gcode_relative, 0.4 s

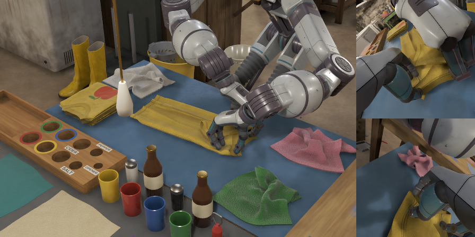R 634 527 824, 0 0 -100, -27 96 0, 37, tips 22 29 153, 30 86 155, 6 87 154. L 746 567 822, 1 -3 -100, -29 96 -3, 36, tips 22 -29 153, 30 -86 154, 6 -86 154. Base. Camera 1669 1528 1805, -50 -67 -55, -79 62 -3

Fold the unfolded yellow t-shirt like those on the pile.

T1 G91 G1 X0.3 Y0.2 Z-5.3 A0.0 B0.0 C0.0 S35.4
T1 M100 (thumb) 0.0 1.7 0.0
T1 M100 (index) 0.0 -1.4 0.0
T1 M100 (middle) 0.0 -2.1 0.0
T2 G91 G1 X-0.1 Y0.0 Z-0.4 A0.0 B0.0 C0.0 S28.0
T2 M100 (thumb) 0.1 -8.5 -1.1
T2 M100 (index) 0.0 5.3 -0.6
T2 M100 (middle) -0.7 1.5 -0.8
